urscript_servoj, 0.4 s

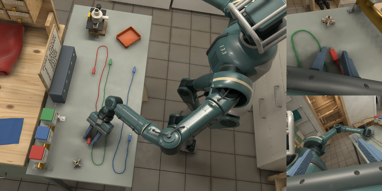R joints 66 31 -9 119 -58 79 5, 303 -81 1304, -14 98 -17, 98 11 -17, 110. L joints 80 60 -97 85 -146 83 105, 546 532 900, 29 74 -61, 93 -37 -1, 36. Torso joints 374. Base. Camera 319 807 2098, 5 -43 -90, -95 -31 9
servoj([1.1514, 0.5345, -0.1549, 2.0723, -1.0097, 1.3777, 0.0854]) # right
rq_move(0) # right
servoj([1.3878, 1.0446, -1.6967, 1.4828, -2.5558, 1.4563, 1.8386]) # left
rq_move(172) # left
set_torso([0.374])
set_base([0.000, 0.000, 0.0000])

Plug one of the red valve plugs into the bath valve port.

servoj([1.3877, 1.0446, -1.6964, 1.4836, -2.5557, 1.4582, 1.8395]) # left
rq_move(255) # left
